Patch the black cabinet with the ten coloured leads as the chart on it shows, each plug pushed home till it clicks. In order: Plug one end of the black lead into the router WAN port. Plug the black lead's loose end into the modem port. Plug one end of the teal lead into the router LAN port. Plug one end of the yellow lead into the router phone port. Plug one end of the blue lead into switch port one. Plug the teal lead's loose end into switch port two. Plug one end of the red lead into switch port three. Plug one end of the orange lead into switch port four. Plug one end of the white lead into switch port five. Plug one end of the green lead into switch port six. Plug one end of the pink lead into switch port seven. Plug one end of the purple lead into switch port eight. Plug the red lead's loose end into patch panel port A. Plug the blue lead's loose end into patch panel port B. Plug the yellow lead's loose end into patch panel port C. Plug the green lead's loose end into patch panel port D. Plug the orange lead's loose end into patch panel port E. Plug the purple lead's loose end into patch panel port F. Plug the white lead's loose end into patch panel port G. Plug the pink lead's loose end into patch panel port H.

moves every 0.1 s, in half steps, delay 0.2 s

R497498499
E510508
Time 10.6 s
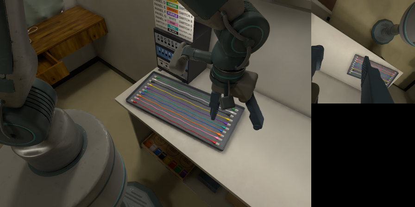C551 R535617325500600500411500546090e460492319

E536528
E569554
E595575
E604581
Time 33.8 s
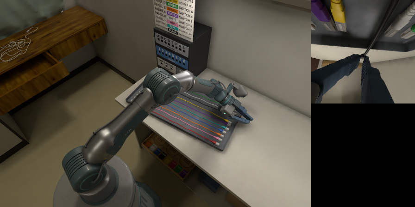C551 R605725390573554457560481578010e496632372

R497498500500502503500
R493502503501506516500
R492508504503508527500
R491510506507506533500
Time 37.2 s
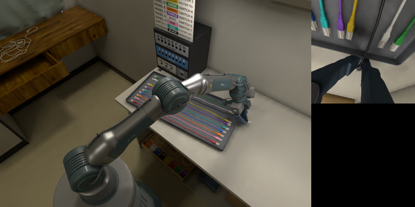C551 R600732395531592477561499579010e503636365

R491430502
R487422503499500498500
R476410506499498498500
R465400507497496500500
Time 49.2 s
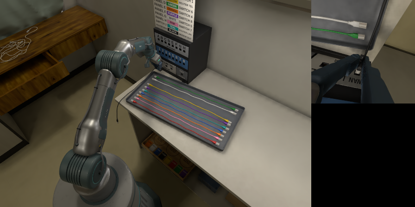C551 R488725507521593529426497567010e448627403

R506496503
hold
R504496502501500499500
hold
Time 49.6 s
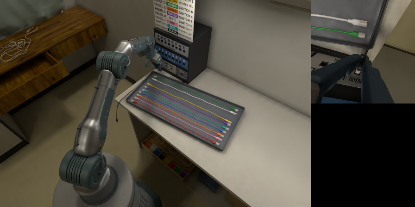C551 R489725508521594528426497567010e449629404

hold
R507496504
R511496509
R514494512
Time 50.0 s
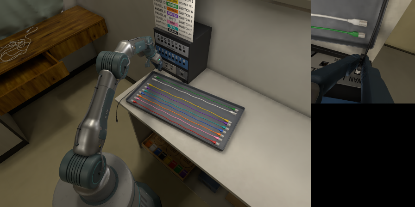C551 R489725508522593528426497567010e448629404

R515494513
R515494513
hold
hold
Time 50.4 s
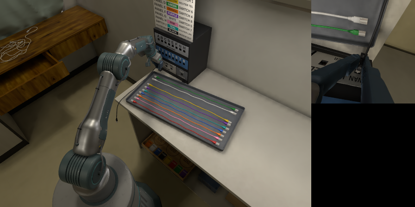C551 R490725509522594527426497568010e449632405

R515494513
R517494515
hold
hold
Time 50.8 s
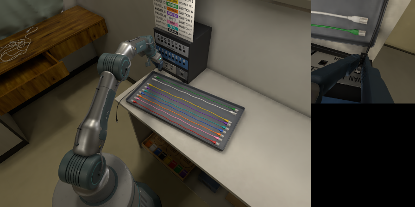C551 R490725509522594527427497568010e449632405

R508494506501500499500
R501496499500500500510
R500496497500500500505
hold
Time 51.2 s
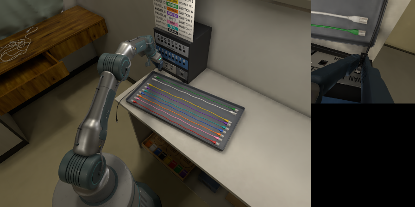C551 R490725509522594527427498568010e449633405

hold
hold
hold
hold
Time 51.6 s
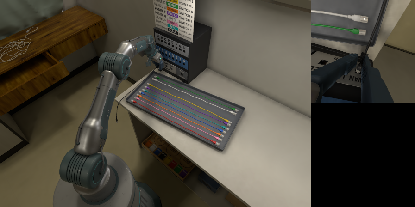C551 R490725509522594527427498568015e449632405

R496496496
R493496493
R490496490
R490496490
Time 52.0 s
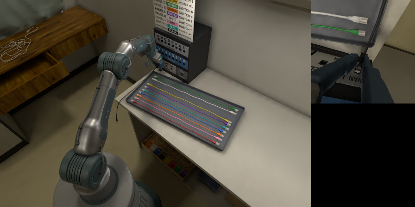C551 R490725509522594527427498568015e449631405

R496496490
R500496492
R502498493
hold
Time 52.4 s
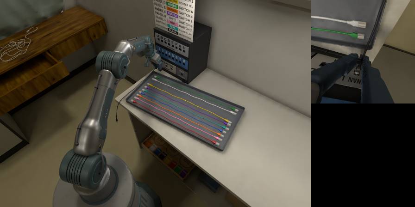C551 R488725507522594527427498568015e448629404

hold
R500496497500500500485
hold
hold
hold
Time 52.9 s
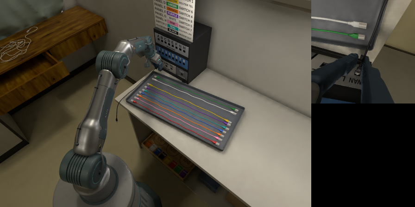C551 R488725507522594527427498568014e448629404

hold
hold
R512496510503498500500
R524494519
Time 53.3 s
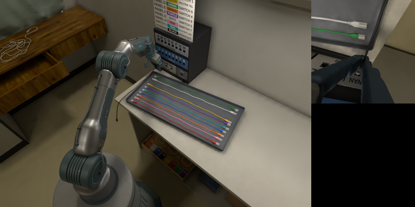C551 R489725507522594527427498568005e448629404

R528492523504498499500
R525494523
hold
hold
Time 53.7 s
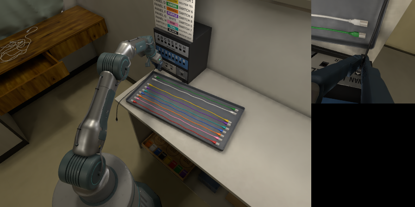C551 R489725507521594527426497568005e449631405

hold
R510494507
R500494497
R499494496
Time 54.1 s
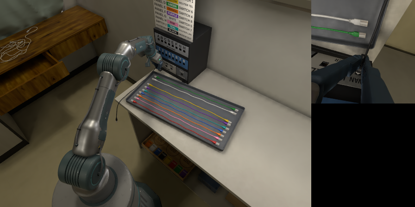C551 R489725508522594527427497568005e449632405

hold
hold
R500494497501500499510
hold
hold
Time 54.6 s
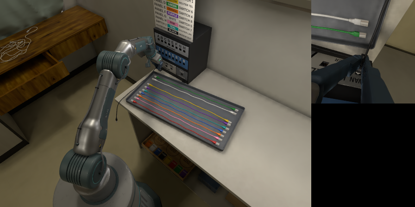C551 R490725507522594528426497567005e449629404

hold
hold
hold
R499494496
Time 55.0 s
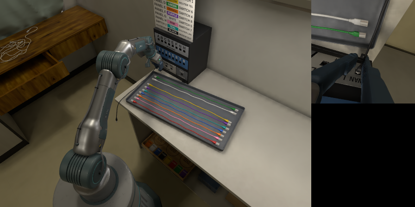C551 R489725507522593528426497567016e448628404

R497486494
R492472491
R488450484
R481430474499500501514
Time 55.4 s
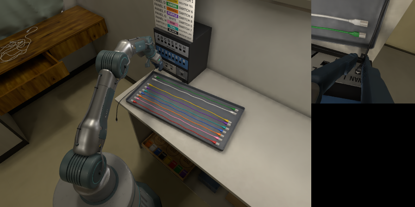C551 R489724507522593529426497567016e448628403

R466420458497496500500
R450424440493492498500
R438432429489490497500
R436440426486486493500
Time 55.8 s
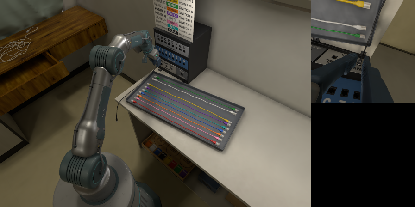C551 R485711502522593528425497566022e445617397

R432450424485482491500
R430454420484480492500
R429460418483478490500
R428466418484474486500
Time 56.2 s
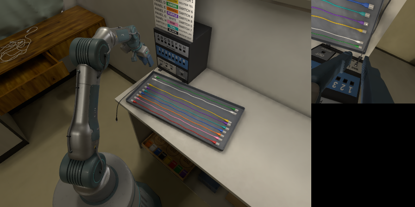C551 R471699488524594523419506558030e437600386

R427474417481468483500
R427482415479464479500
R427496414476460477500
R428508415474454474500
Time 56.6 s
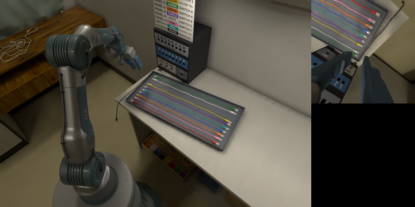C551 R456691471529594518411520540030e428589373

R431520417473452475500
R435528419472452474500
R439534425472450474500
R443538432473450473500
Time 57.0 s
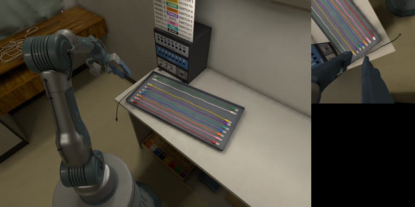C551 R440693453542590513409541505030e419583364

R449542438473450474500
R454544446473450473500
R459544453472450473500
R463544458474450473500
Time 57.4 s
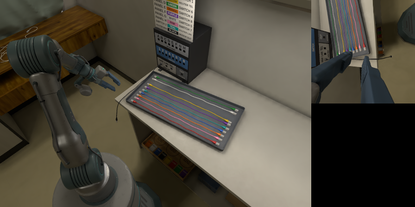C551 R428701439554583514425555463030e410583361

R472544465474450474500
R477544472475452473500
R484546482477452472500
R488548489475450472500
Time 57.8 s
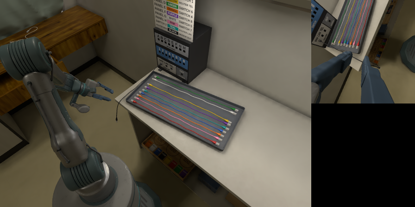C551 R420711431564574521458557430030e401586365

R492552493474450472500
R494556494472452472500
R494562496472452473500
R495566497472450473500
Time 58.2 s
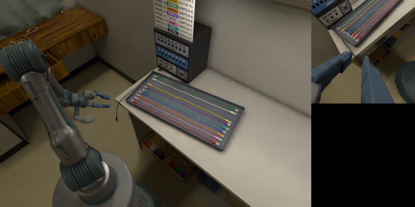C551 R417722428569564533499547411030e392593371

R495572497471450475500
R494576498471450477500
R494580499470452480500
R496578499472454483500
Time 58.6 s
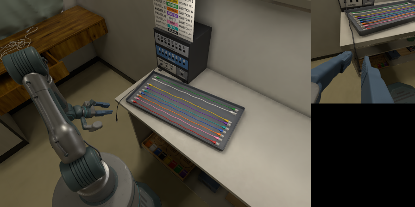C551 R416737428567559545539523411030e383605381

R498550499483470489500
R500518497494488495500
hold
hold
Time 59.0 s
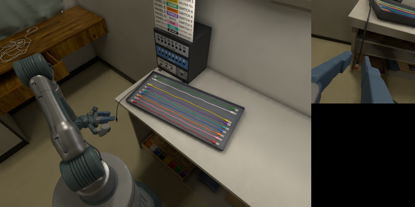C551 R416752428560560553566501425030e379618390

hold
R510520507496502502497
R519542515493502505497
R522542517494502503500
